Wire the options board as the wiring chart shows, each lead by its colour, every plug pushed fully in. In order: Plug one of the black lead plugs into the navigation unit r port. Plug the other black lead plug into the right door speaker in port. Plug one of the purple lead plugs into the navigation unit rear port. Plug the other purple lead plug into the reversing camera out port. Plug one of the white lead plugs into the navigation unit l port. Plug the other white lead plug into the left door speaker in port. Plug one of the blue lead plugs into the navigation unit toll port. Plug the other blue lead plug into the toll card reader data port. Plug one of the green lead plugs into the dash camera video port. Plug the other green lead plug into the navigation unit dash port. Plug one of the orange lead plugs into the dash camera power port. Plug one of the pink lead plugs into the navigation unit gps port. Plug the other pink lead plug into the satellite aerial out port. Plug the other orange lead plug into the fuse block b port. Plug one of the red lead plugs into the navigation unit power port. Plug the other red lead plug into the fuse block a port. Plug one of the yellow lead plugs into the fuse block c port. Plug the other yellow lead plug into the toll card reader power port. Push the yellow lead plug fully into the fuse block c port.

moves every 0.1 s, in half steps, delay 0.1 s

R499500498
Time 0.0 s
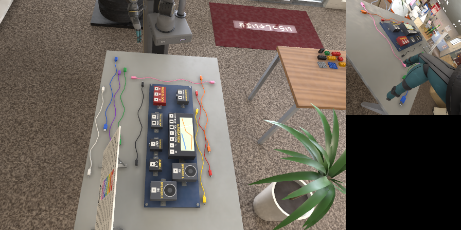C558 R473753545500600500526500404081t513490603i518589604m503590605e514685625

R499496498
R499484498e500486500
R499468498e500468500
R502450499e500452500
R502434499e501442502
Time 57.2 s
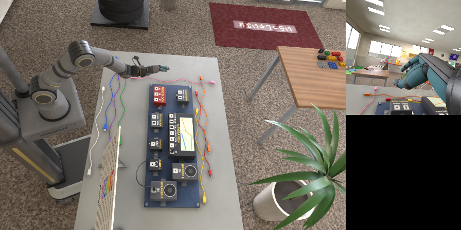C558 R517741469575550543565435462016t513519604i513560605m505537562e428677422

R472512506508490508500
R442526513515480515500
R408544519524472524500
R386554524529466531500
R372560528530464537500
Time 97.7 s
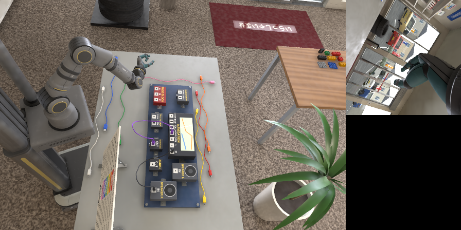C558 R496739484573522565438480576015t512520605i513559605m506536562e430671421

R411502467477472503500
R390508459469466505500
R377518454466460506500
R372526454464458507500
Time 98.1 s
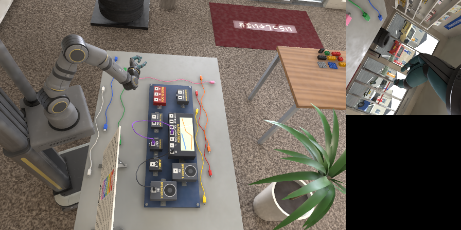C558 R483740480564530571429487569015t512520605i513559605m506536562e425666418

R372534454461456506500
R373542456461454506500
R378550456459452507500
R380558457459452507500
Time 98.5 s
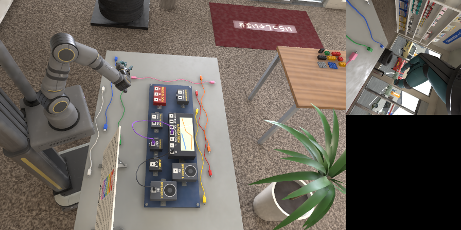C558 R463745473547546576416497554015t512520605i513559605m506536562e418661412

R383564458459450507500
R386570459460448509500
R389576462458444510500
R394580464458442510500
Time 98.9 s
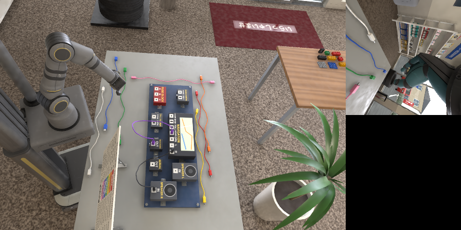C558 R445755467526562574405502531015t512520605i513559605m506536562e415660411

R402584467460442509500
R415586470464448507500e515532563
R439584477474460505500
R463576486
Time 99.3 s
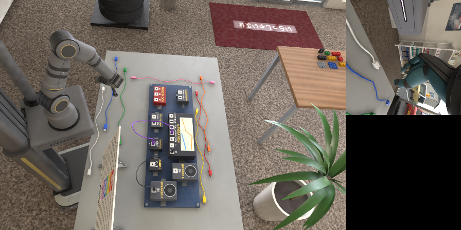C558 R430768463503577564400501503015t512520605i513559605m506536562e417662418

R483554492492488501500
R494532496
hold
hold
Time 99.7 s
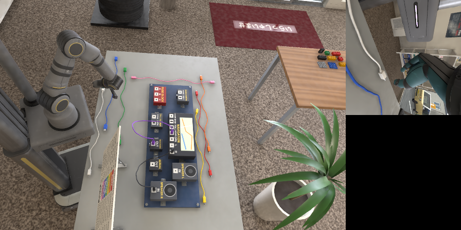C558 R426777461497580560400500495015t512520605i513559605m506536562e420667425

hold
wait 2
R501522506501502502500
R501544513501504502500
R501564517
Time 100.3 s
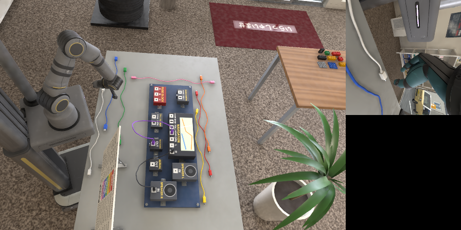C558 R426777461497580560400500495015t512520605i513559605m506536562e421668426

R504570518500504500500
R502564514
R502552510
R501534506
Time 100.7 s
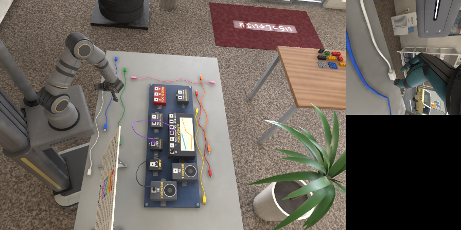C558 R426786464498580560400500497015t512520605i513559605m506536562e426675431

R501520502
hold
Rt500504500i500498500
Rt500506500i500496500
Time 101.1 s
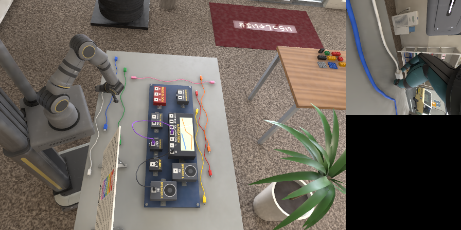C558 R426791465498580560400500497015t512520605i513559605m506536562e428679434

Rt500506500i500496500
Rt500506500i500495500
Rt500505500i500495500
Rt500505500i500495500
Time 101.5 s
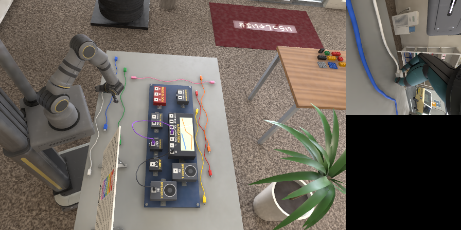C558 R426792465498580560400500497007t512526605i513555605m506536562e428679434

Rt500506500i500495500
Rt501506498i501495498
Rt502516494i503485494m500500498
Rt503524488i504477489m500500497
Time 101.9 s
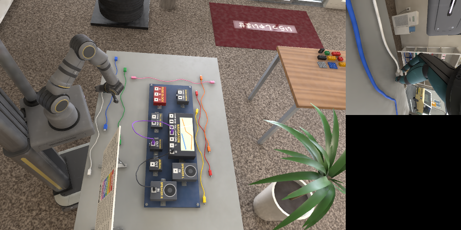C558 R426792465498580560400500497003t512529605i513552606m506536562e428679434

Rt503526487i504476488
Rt503525488i504475488m500500497
Rm500500497
Rt505524489
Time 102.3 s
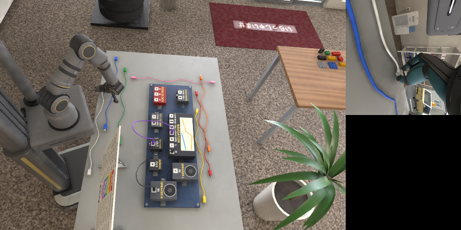C558 R426792465498580560400500497000t511531604i514551605m506536559e428679434

Rm500500497
hold
hold
R502470499m500500498
